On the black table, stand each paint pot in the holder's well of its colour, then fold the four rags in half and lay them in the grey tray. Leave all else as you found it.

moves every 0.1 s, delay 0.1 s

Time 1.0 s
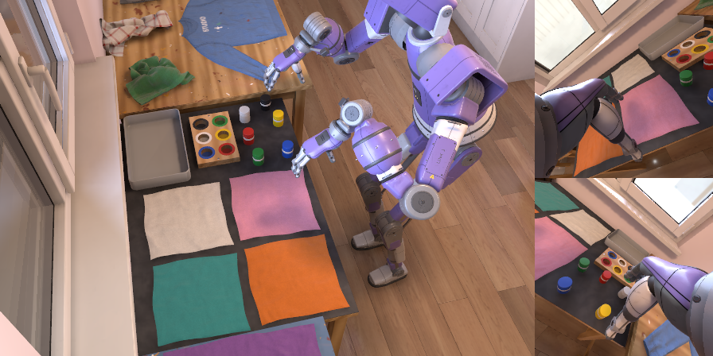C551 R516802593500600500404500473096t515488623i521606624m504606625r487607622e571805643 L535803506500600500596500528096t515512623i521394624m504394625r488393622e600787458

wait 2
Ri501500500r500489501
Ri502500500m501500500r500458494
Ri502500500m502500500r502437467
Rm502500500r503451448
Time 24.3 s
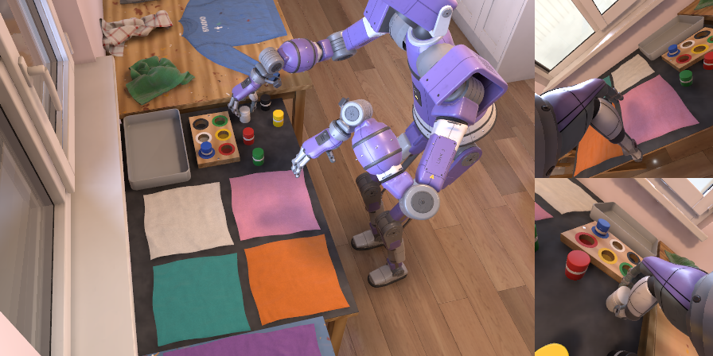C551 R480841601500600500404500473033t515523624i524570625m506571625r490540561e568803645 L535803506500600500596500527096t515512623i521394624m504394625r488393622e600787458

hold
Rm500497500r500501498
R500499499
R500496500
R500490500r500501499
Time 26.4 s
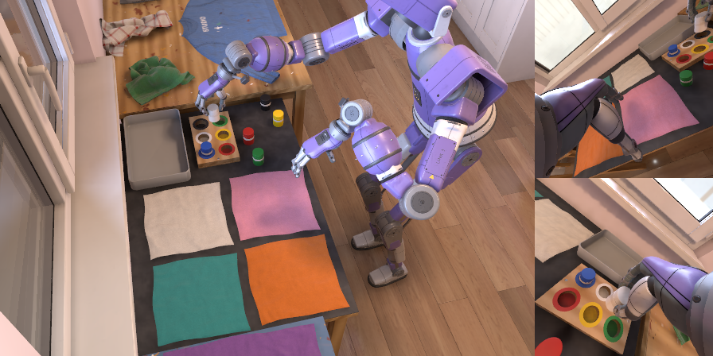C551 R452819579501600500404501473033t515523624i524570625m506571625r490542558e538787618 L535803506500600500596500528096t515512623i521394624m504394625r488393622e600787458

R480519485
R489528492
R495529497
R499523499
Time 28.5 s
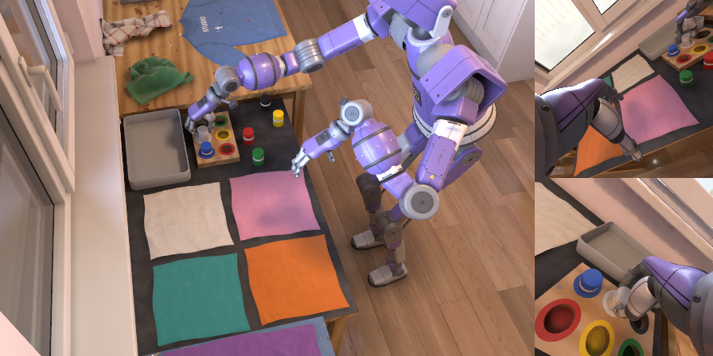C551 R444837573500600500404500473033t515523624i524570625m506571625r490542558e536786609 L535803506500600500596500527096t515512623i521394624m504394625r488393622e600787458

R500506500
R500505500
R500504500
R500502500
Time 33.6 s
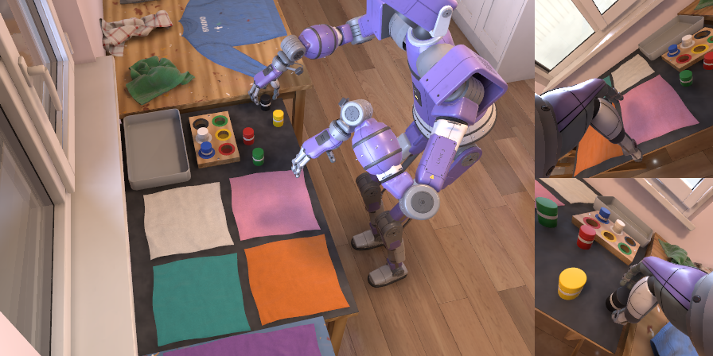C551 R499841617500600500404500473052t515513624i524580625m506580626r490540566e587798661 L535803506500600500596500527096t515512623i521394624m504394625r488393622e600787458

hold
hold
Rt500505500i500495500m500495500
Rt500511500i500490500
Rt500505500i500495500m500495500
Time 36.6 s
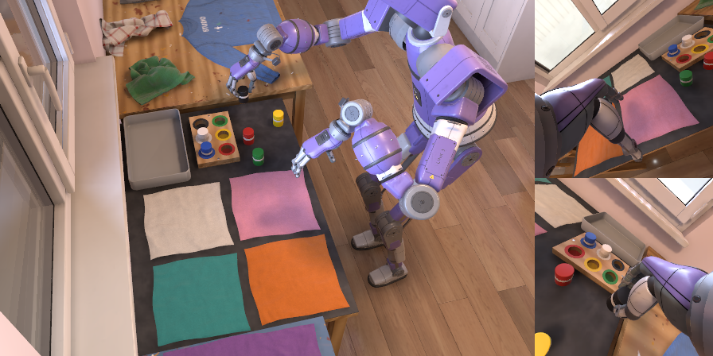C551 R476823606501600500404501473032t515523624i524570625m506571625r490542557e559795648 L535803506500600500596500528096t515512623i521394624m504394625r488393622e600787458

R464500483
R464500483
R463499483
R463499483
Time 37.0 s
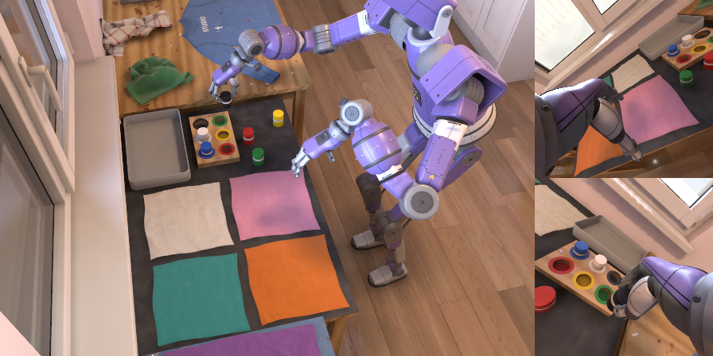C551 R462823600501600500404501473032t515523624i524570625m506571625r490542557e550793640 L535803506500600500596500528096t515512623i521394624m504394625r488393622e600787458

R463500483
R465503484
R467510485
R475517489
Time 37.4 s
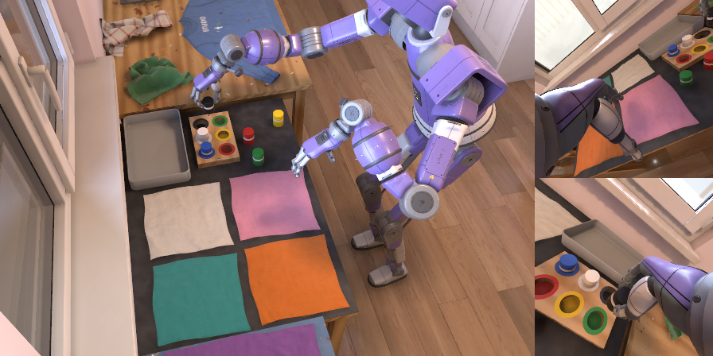C551 R446823592501600500404501473032t515523624i524570625m506571625r490542557e537784623 L535803506500600500596500528096t515512623i521394624m504394625r488393622e600787458

R487522494
R496521499
R500516500
R500508500
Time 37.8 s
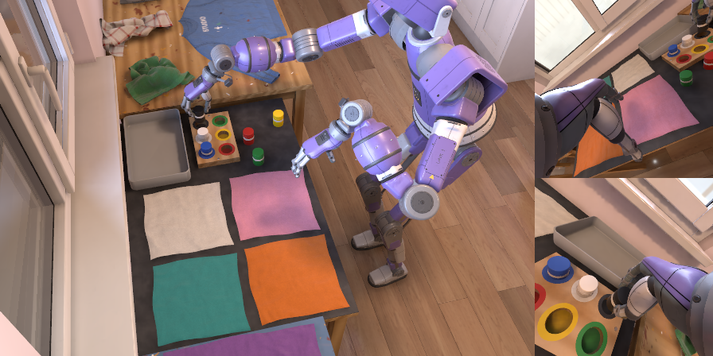C551 R441831590500600500404500473032t515523624i524570625m506571625r490542557e535783618 L535803506500600500596500527096t515512623i521394624m504394625r488393622e600787458

R500504500
hold
hold
hold
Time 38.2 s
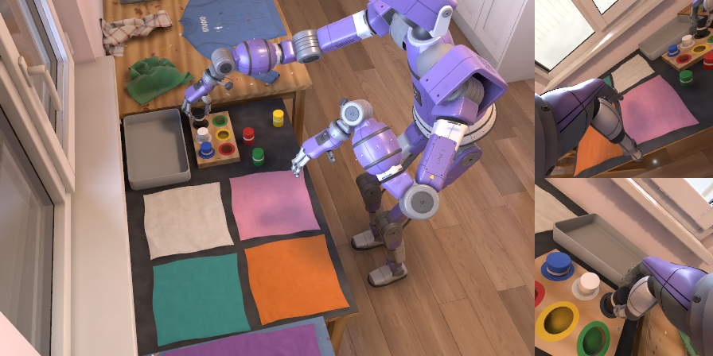C551 R441833590500600500404500473032t515523624i524570625m506571625r490542557e535783618 L535803506500600500596500527096t515512623i521394624m504394625r488393622e600787458

hold
R501501500
R501503500
R501505500
R501505499t501507499i499496499m500498500
R500505499
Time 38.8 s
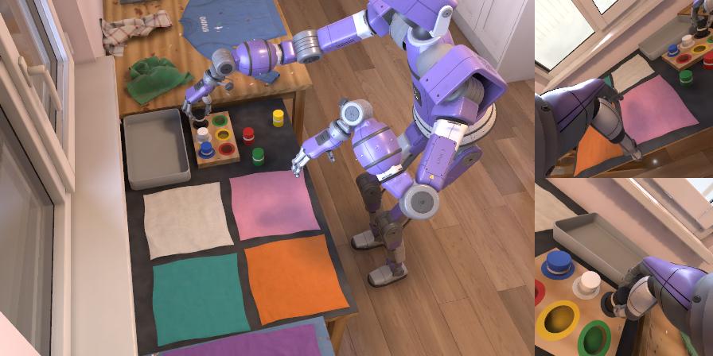C551 R441834590500600500404500473032t515523624i524570625m506571625r490542557e536783618 L535803506500600500596500527096t515512623i521394624m504394625r488393622e600787458

R500505499
R500506500
R500506500
R500505500
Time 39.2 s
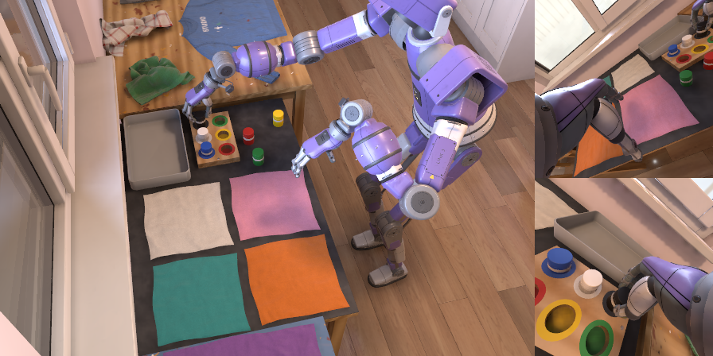C551 R441836590500600500404500473033t515523624i523570625m506572625r490542557e536784617 L535803506500600500596500527096t515512623i521394624m504394625r488393622e600787458

R500505499
R500506500
R500506500
R500503500
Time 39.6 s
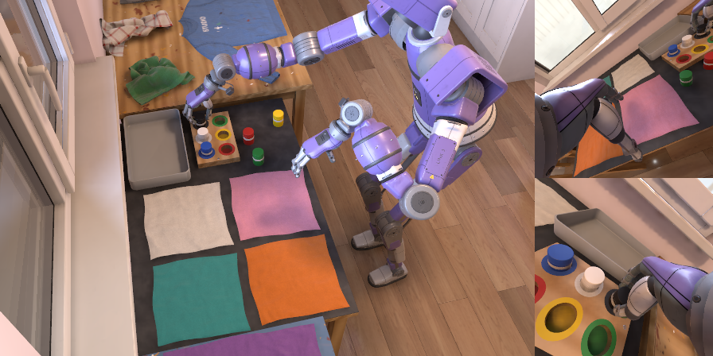C551 R441839590500600500404500473033t515523624i523570625m506572625r490542557e536784616 L535803506500600500596500527096t515512623i521394624m504394625r488393622e600787458

R500502500
hold
hold
R500500500
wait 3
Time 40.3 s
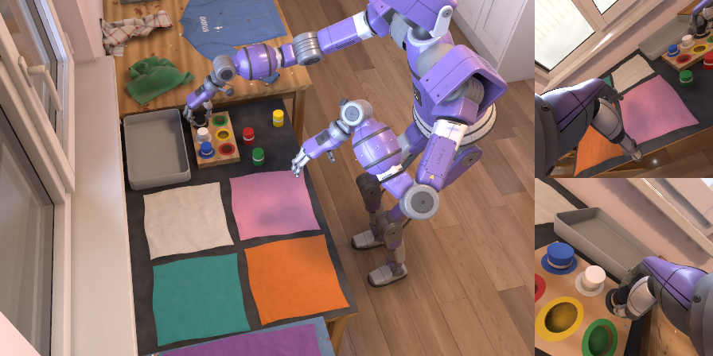C551 R441839590500600500404500473033t515523625i523570625m506572626r490542557e535784616 L535803506500600500596500527096t515512623i521394624m504394625r488393622e600787458

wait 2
R500500501t500503500i500498500m500499500
Rt500501500i500499500m500499500
Rt500499500i500501500m500501500
Rt500498500i500502500m500502500
Rt500498500i500503500m500503500
Rt500497500i500503500m500503500
Rt500492500i500507500m500507500r500499503
Rr500499505
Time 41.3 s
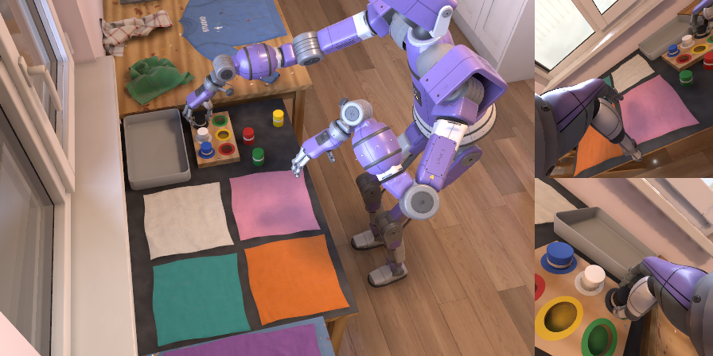C551 R441839590500600500404500473043t515518625i523575625m506577626r490542558e536784616 L535803506500600500596500527096t515512623i521394624m504394625r488393622e600787458

Ri500505500r500498506
Rr500499505
hold
Rr500500502
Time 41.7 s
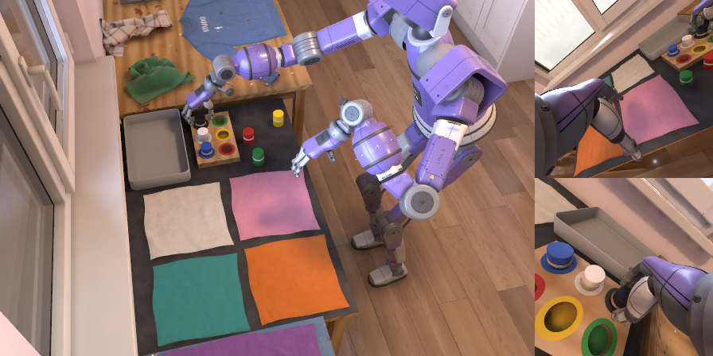C551 R441839590500600500404500473052t515513625i523580625m506581626r490540564e536784616 L535803506500600500596500527096t515512623i521394624m504394625r488393622e600787458

hold
Rr500500501
R500498500
R500495500
R500489500
R500482500
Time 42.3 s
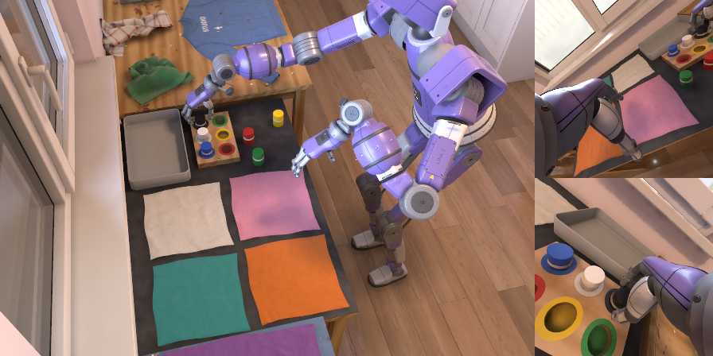C551 R441838590500600500404500473052t515513625i523580625m506581626r490540566e536784617 L535803506500600500596500527096t515512623i521394624m504394625r488393622e600787458

R503475499
R507469497
R516473494
R527483490
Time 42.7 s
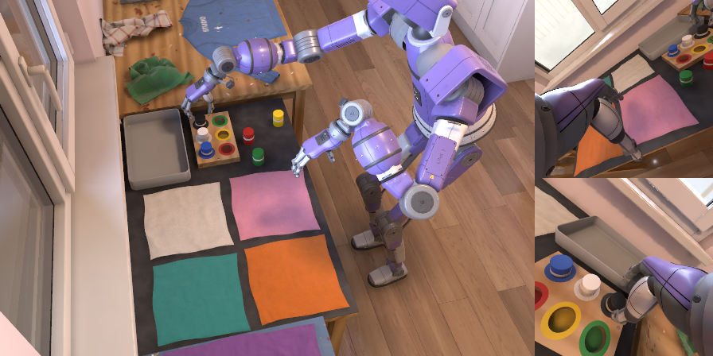C551 R442829589500600500404500473052t515513625i523580625m506581626r490540566e536784619 L535803506500600500596500527096t515512623i521394624m504394625r488393622e600787458

R536495488
R539499486
R540500486
R539501486
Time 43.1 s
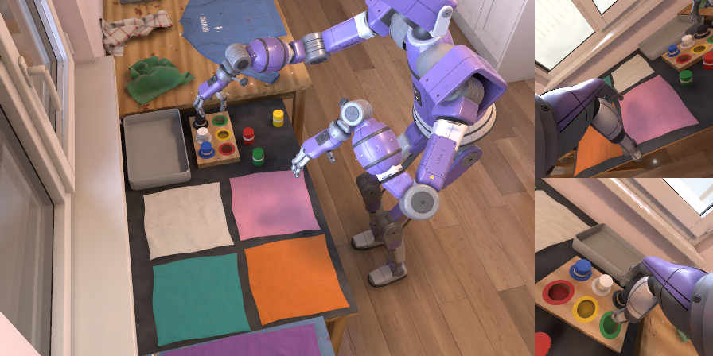C551 R457824584499600500404499473052t515513625i523580625m506581626r490540566e545794627 L535803506500600500596500527096t515512623i521394624m504394625r488393622e600787458

R539501486
R538500486
R539502486
R538505486
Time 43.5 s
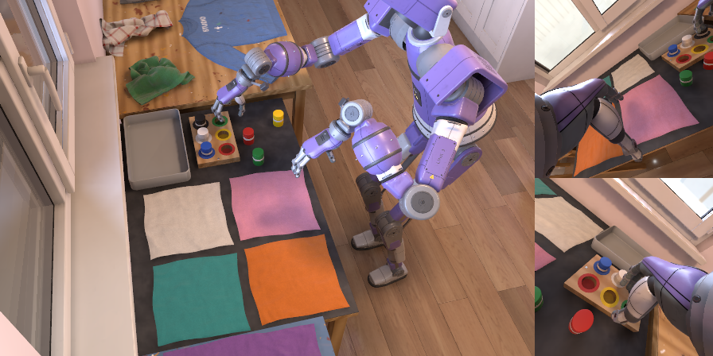C551 R473825578499600500404499473052t515513625i523580625m506581626r490540566e554800630 L535803506500600500596500527096t515512623i521394624m504394625r488393622e600787458

R530514488
R518526493
R508533497
R503531499
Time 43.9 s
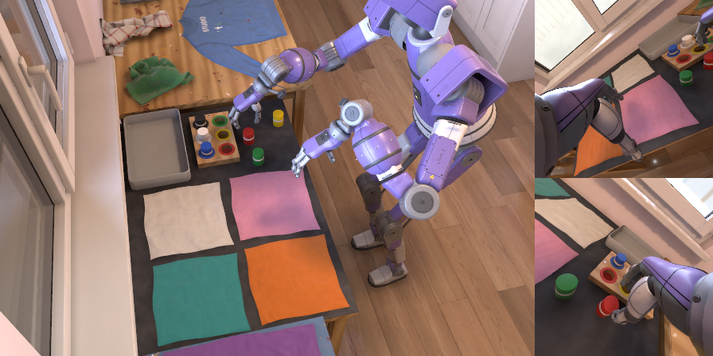C551 R484832574500600500404500473052t515513625i523580625m506581626r490540566e560805631 L535803506500600500596500527096t515512623i521394624m504394625r488393622e600787458

R501523499
R500515500
R499508501
hold
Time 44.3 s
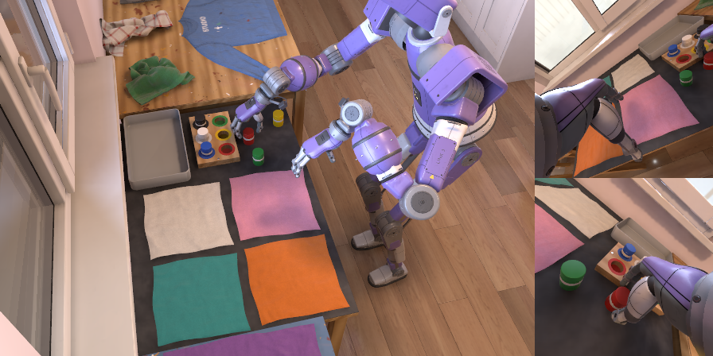C551 R484841574500600500404500473052t515513625i523580625m506581626r490540566e563807630 L535803506500600500596500527096t515512623i521394624m504394625r488393622e600787458

R500501500
hold
hold
Rt500506500i500494500m500494500
Rt500511500i500490500m500489500
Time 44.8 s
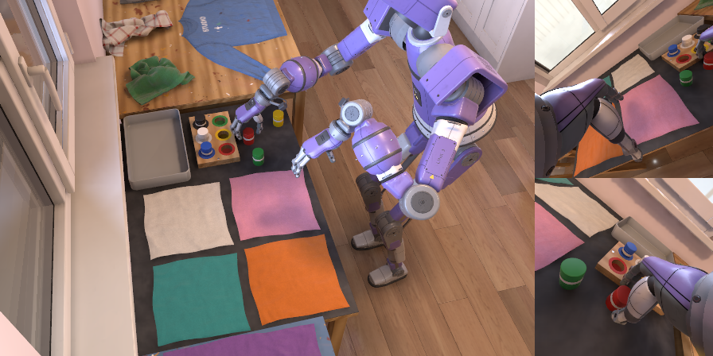C551 R484841574500600500404500473050t515514625i523579625m506579626r490540566e563807630 L535803506500600500596500527096t515512623i521394624m504394625r488393622e600787458

Rt500505500i500498500m500498500r500500499
Ri500499500m500498500r500500501
Rt500503500i500497500m500497500r500500501
Rt500504499i500496499m500495499r500500499
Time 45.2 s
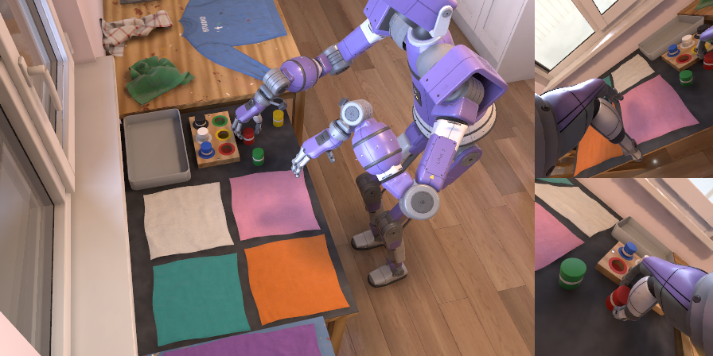C551 R484841574500600500404500473038t515520625i524574626m506573626r490540566e563807630 L535803506500600500596500527096t515512623i521394624m504394625r488393622e600787458

Rt500502500i500498500m500498500r500500499
Rt500502500i500499500m500498500
Rt500507499i500497500m500497499r500500498
Ri500496499r500500497
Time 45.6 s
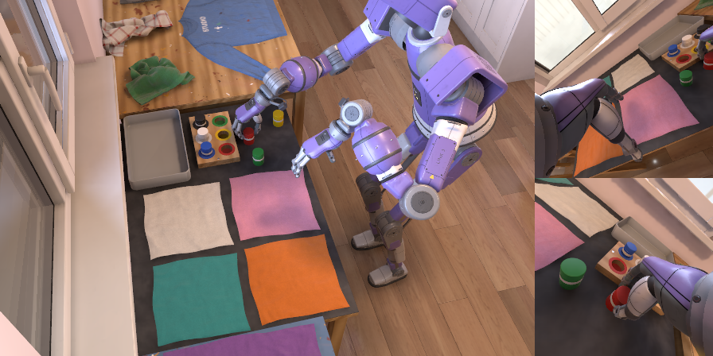C551 R484841574500600500404500473034t515522625i524572625m506571626r490540565e563807630 L535803506500600500596500527096t515512623i521394624m504394625r488393622e600787458

Rt500508498i500496499m500496498r500500497
Rm500496499r500500497
Rr500500497
Rt501507499
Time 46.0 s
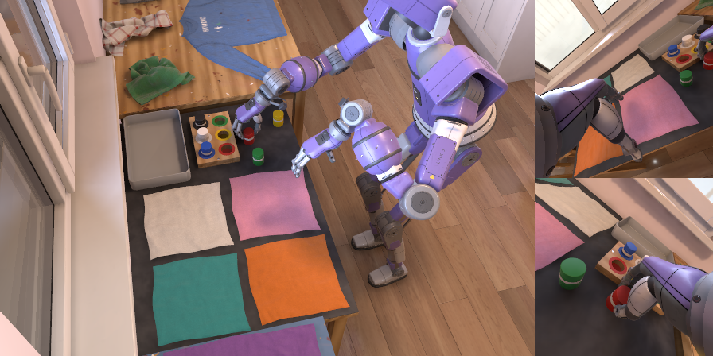C551 R484841574500600500404500473032t515523624i524571625m506570625r490540561e563807630 L535803506500600500596500527096t515512623i521394624m504394625r488393622e600787458

Rr500501498
R500498500
R500495500
R500490500r500501498
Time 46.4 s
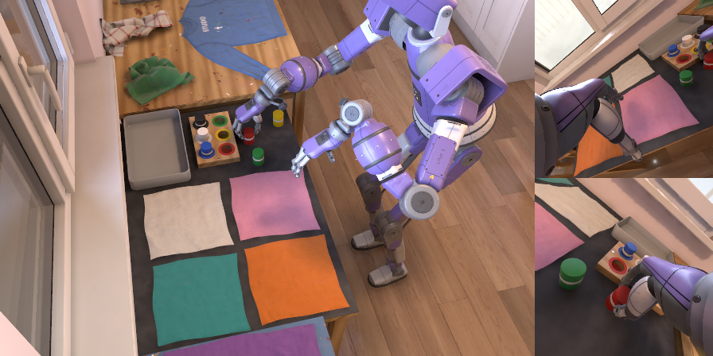C551 R484841574500600500404500473032t515523624i524571625m506570625r490541559e563807630 L535803506500600500596500527096t515512623i521394624m504394625r488393622e600787458

R500483500
R498476499
R496471498e486491500
R491473493
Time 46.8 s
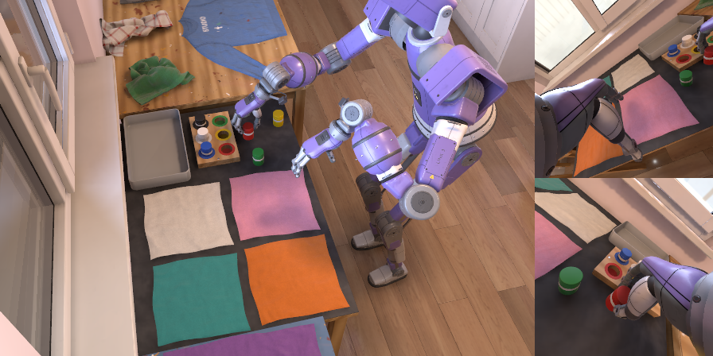C551 R484833574500600500404500473032t515523624i524571625m506570625r490542557e561805631 L535803506500600500596500527096t515512623i521394624m504394625r488393622e600787458

R482480485
R476490480
R473496478
R472501478
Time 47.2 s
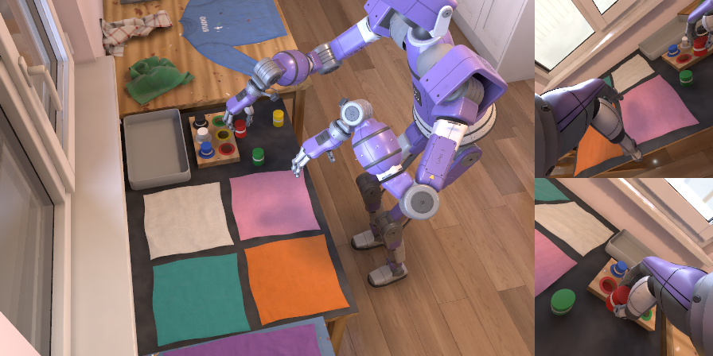C551 R475826567500600500404500473032t515523624i524571625m506570625r490542557e551800622 L535803506500600500596500528096t515512623i521394624m504394625r488393622e600787458

R473503478
R479508483
R487515489
R495517496
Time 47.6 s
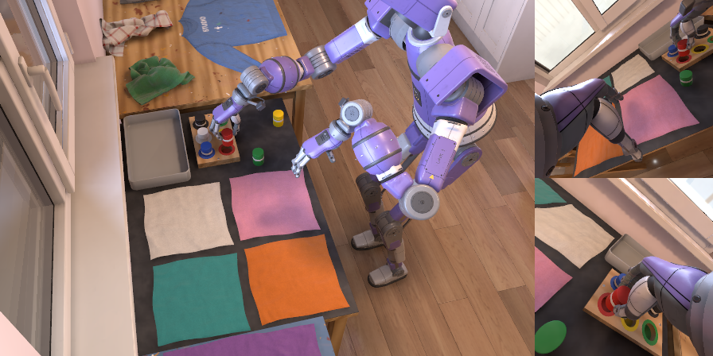C551 R466829560500600500404500473032t515523624i524571625m506570625r490542557e546797613 L534803506500600500596500527096t515512623i521394624m504394625r488393622e600787458

R499513499
R500507500
hold
hold
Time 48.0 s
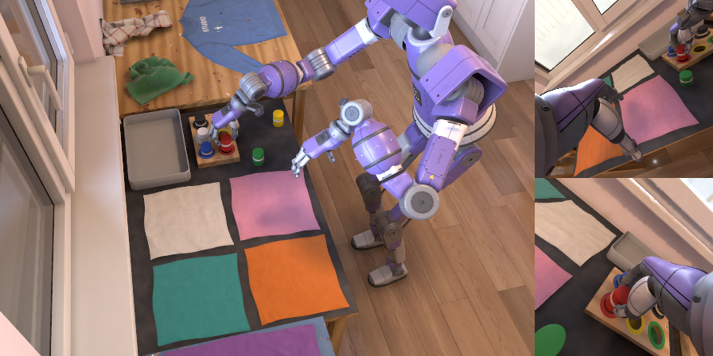C551 R465833560500600500404500473032t515523624i524571625m506570625r490542557e546798613 L535803506500600500596500527096t515512623i521394624m504394625r488393622e600787458

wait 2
R500501501
R500502501
R501504501
R501504501
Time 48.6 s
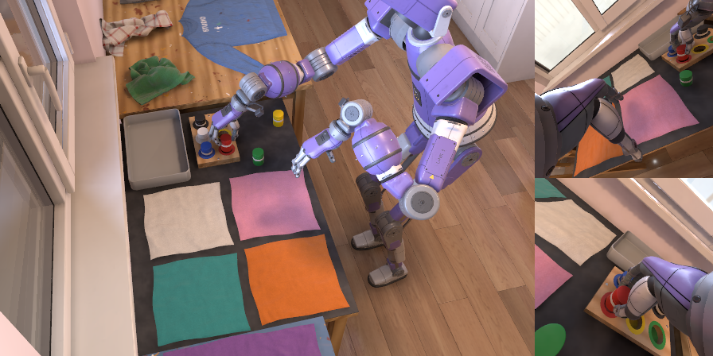C551 R465834560500600500404500473032t515523624i524571625m506570625r490542557e547798613 L535803506500600500596500527096t515512623i521394624m504394625r488393622e600787458

R500505501
R499505501
R500506500
R500505500
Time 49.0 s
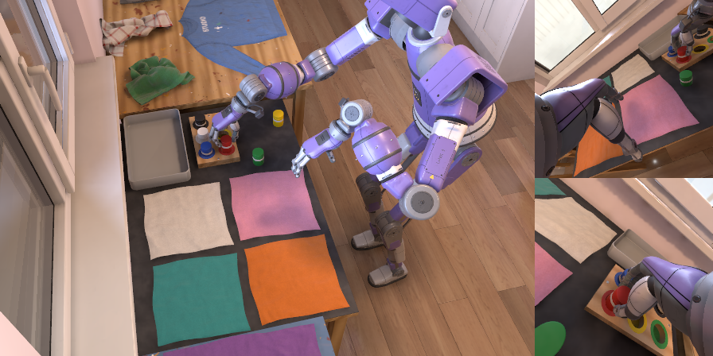C551 R465836560500600500404500473032t515523624i524571625m506570625r490542557e547799613 L535803506500600500596500527096t515512623i521394624m504394625r488393622e600787458

R500505500
R500505500
R500506499
R500505499
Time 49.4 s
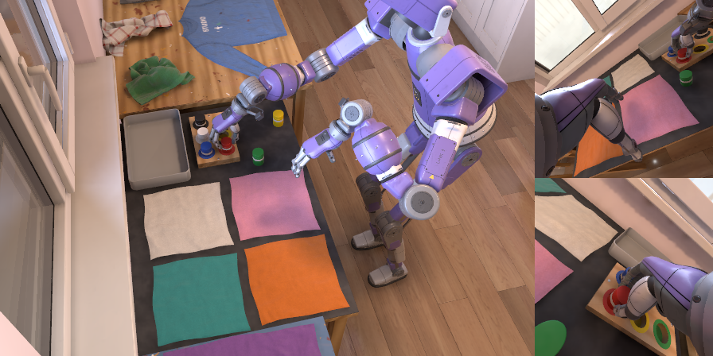C551 R465839560500600500404500473032t515523624i524571625m506570625r490542557e548799613 L535803506500600500596500527096t515512623i521394624m504394625r488393622e600787458

R500504500
R501503500
hold
hold
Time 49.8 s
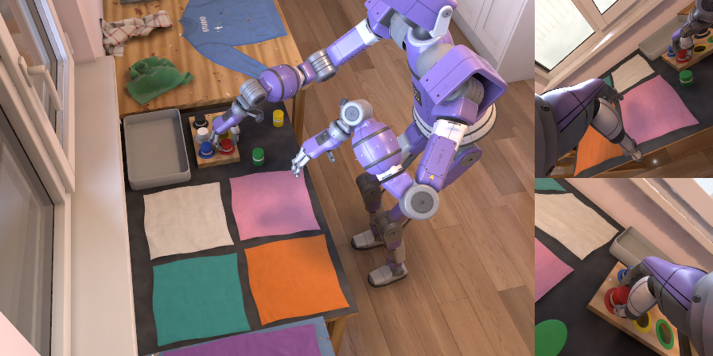C551 R465840560500600500404500473032t515523624i524571625m506570625r490542557e548799613 L535803506500600500596500527096t515512623i521394624m504394625r488393622e600787458

hold
R500501500t501504500i499498500m500498500
Rt500499500i500499500m500499500
Ri500501500m500501500
Rt500498500i500502500m500502500
Rt500498500i500503500m500503500
Rt500497500i500503500m500503500
Rt500492500i500508500m500508500r500499503
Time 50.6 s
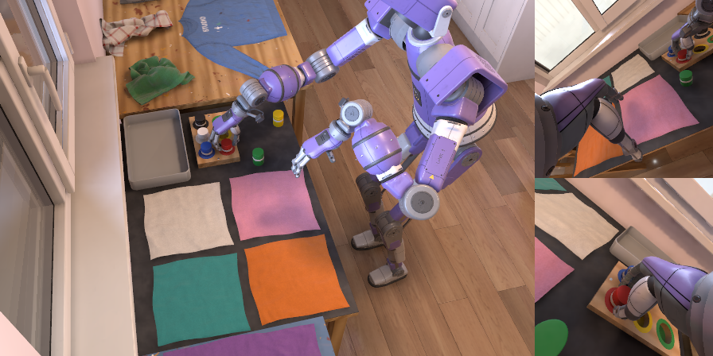C551 R466840560500600500404500473037t515521625i524573625m506572626r490542557e548799613 L535803506500600500596500527096t515512623i521394624m504394625r488393622e600787458

Rt500493500i500506500r500499505
Rr500499506
Rr500499505
Rr500499504
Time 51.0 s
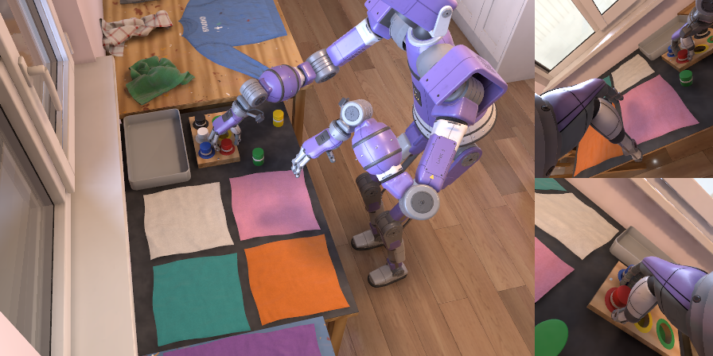C551 R466840560500600500404500473051t515514625i524580625m506580626r490541563e548799613 L535803506500600500596500527096t515512623i521394624m504394625r488393622e600787458

Rr500500502
Rr500500501
hold
R500498500
R500495500m501501499
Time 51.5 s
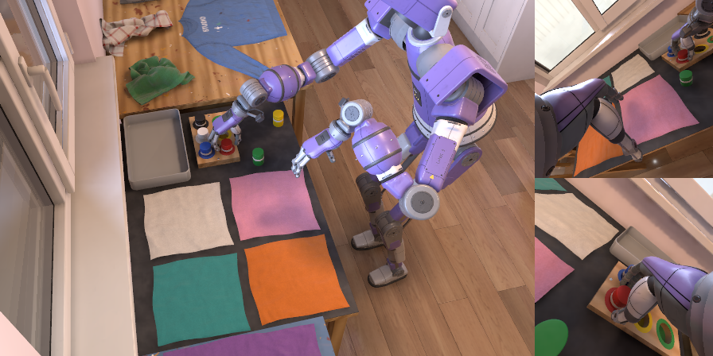C551 R466840560500600500404500473052t515513624i524580625m506580626r490540566e548799613 L535803506500600500596500527096t515512623i521394624m504394625r488393622e600787458

R500489500
R500483500
R501476501
R503469503m499500501
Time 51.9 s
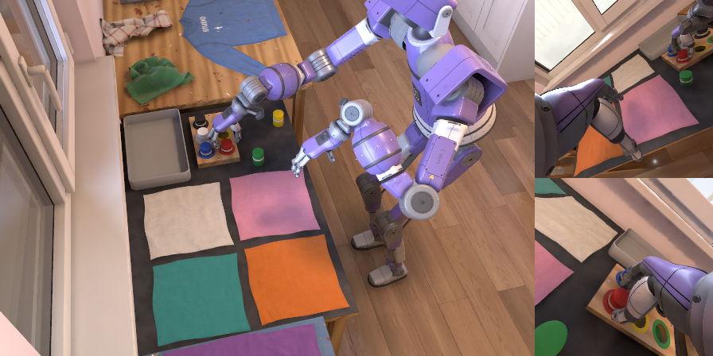C551 R466836560500600500404500473052t515513624i524580625m507581625r490540566e547799613 L535803506500600500596500527096t515512623i521394624m504394625r488393622e600787458

R509471509
R519480516
R527492522
R530497524e517509531
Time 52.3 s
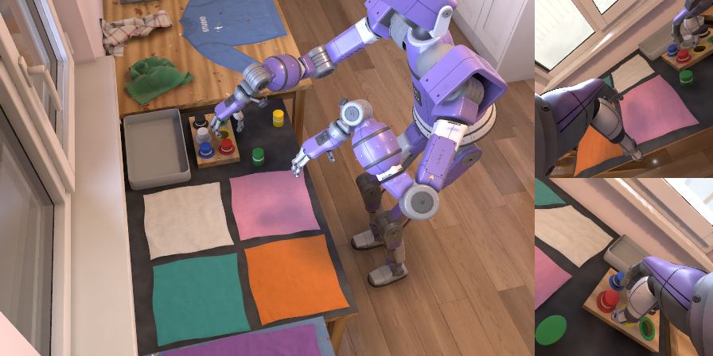C551 R470825563500600500404500473052t515513624i524580625m506581626r490540566e548799617 L534803506500600500596500527096t515512623i521394624m504394625r488393622e600787458

R531500525
R531500525
R531500525
R530500524
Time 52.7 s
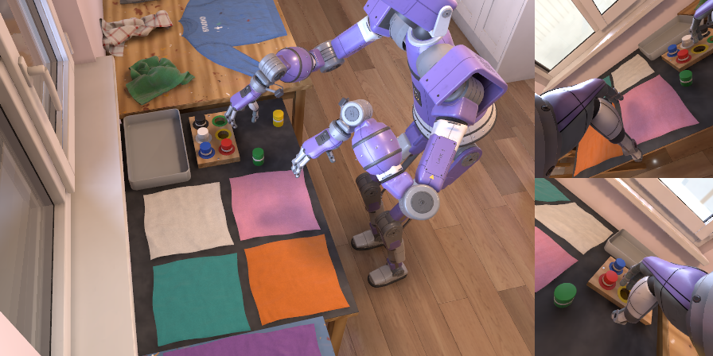C551 R482824573499600500404499473052t515513624i524580625m506581626r490540566e556802630 L535803506500600500596500527096t515512623i521394624m504394625r488393622e600787458

R531501525
R530501525
R530500524
R529500524
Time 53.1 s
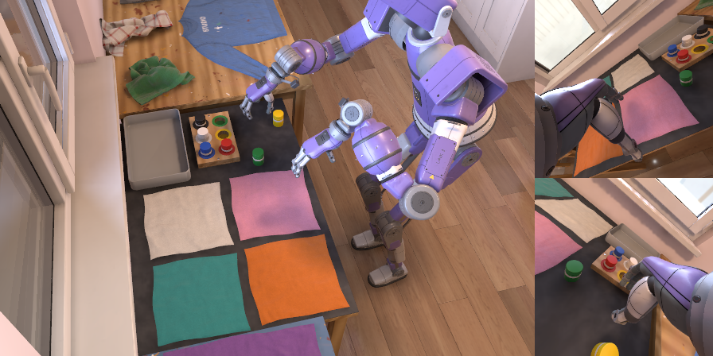C551 R496825585499600500404499473052t515513624i524580625m506581626r490540566e569804645 L535803506500600500596500527096t515512623i521394624m504394625r488393622e600787458

R529503524
R529507523
R522516518
R513526511
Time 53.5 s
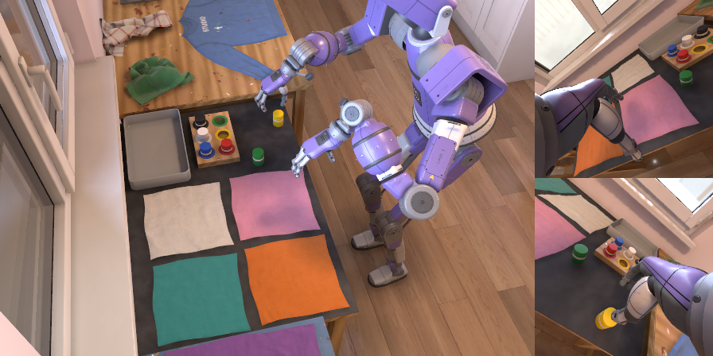C551 R508826594500600500404499473052t515513624i524580625m506581626r490540566e581802655 L535803506500600500596500527096t515512623i521394624m504394625r488393622e600787458

R505532505
R501529501
R500523500
R500515499
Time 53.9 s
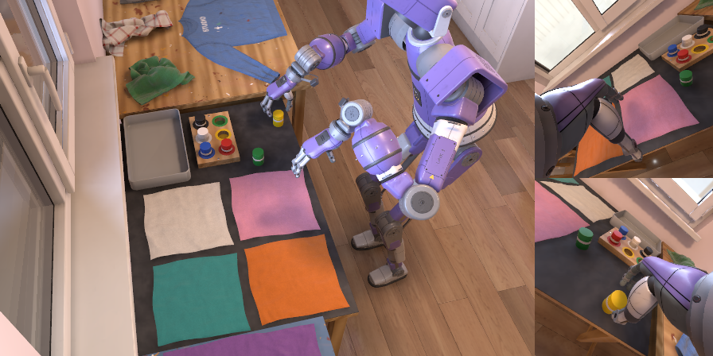C551 R510838596500600500404500473052t515513624i524580625m506581626r490540566e587803655 L535803506500600500596500527096t515512623i521394624m504394625r488393622e600787458

R500507500
R500502500
hold
R500500500
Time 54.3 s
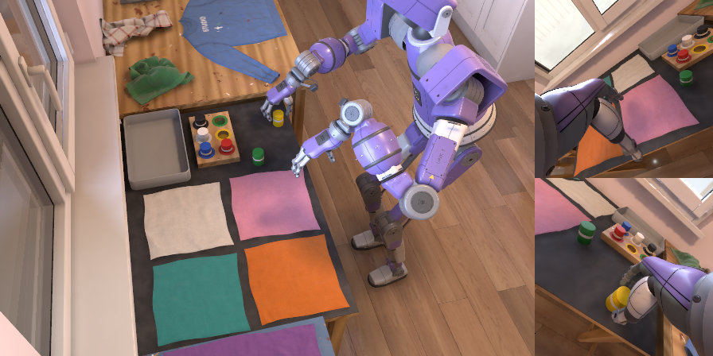C551 R511841596500600500404500473052t515513624i524580625m506581626r490540566e587804655 L535803506500600500596500527096t515512623i521394624m504394625r488393622e600787458

hold
Rt500506500i500494500m500494500
Rt500511500i500490500m500489500
Rt500505499i499498500m500498499
Rt499500500i500499500m500498500
Rt500503500i500497500m500497500
